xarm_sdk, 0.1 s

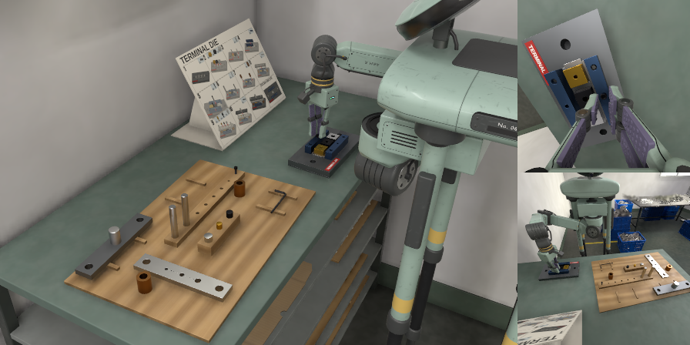R 510 -253 918, -1 0 -100, 94 -34 -1, 16. Base. Camera -77 1091 1707, 43 -72 -54, -86 -51 1
arm.set_servo_cartesian([509.9, -253.3, 918.1, -179.6, 0.1, 70.3])
arm.set_gripper_position(111)
base.move(0.0, 0.0, 0.0)

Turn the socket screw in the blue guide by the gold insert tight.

arm.set_servo_cartesian([513.5, -253.5, 918.1, -179.6, 0.1, 100.3])
base.move(-0.1, -0.1, 0.0)
